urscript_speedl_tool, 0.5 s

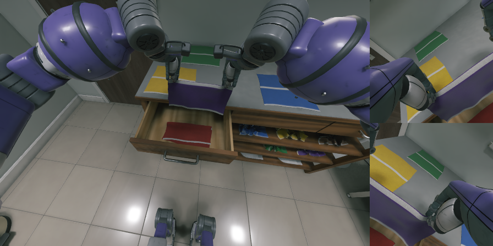R 142 279 345, 0 100 1, 12 -1 99, 0, tips 14 48 121, 21 59 126, 3 56 124, -12 53 122. L -36 278 374, 1 100 1, -23 1 -97, 0, tips 14 -48 121, 17 -59 126, 3 -55 124, -13 -51 121. Base. Head 8 56. Camera 1226, 0 83 56, 100 0 0

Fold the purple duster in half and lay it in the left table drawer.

speedl(in_tool([0.032, -0.099, 0.051, 0.00, 0.00, 0.00]), a=5) # right
rq_move(255) # right
set_thumb([0.000, 0.000, 0.000]) # right
set_index([0.000, 0.000, 0.000]) # right
set_middle([0.000, 0.000, 0.000]) # right
set_ring([0.000, 0.000, 0.000]) # right
speedl(in_tool([-0.018, 0.119, 0.052, 0.00, 0.00, 0.00]), a=5) # left
rq_move(255) # left
set_thumb([0.000, 0.000, 0.000]) # left
set_index([0.000, 0.000, 0.000]) # left
set_middle([0.000, 0.000, 0.000]) # left
set_ring([0.000, 0.000, 0.000]) # left
set_base([0.000, 0.000, 0.000])
set_head([0.00, 0.00])
